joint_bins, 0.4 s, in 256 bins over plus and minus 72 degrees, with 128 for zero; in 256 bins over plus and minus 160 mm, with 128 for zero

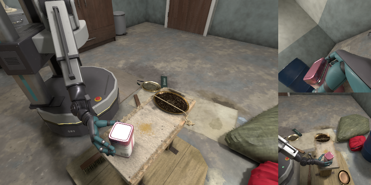R joints 71 54 104 145 -37 -65, 373 -602 86, 97 -23 -8, -23 -97 1, 93, tips 15 -8 122, 21 102 120, 4 103 123, -12 103 119, -28 100 99. Torso joints 294. Camera 452 -912 549, 2 77 -64, 100 -5 -2

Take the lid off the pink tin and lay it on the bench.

127 128 132 132 127 125 255 128 129 128 128 127 129 128 127 128 128 126 128 128 127 129 128
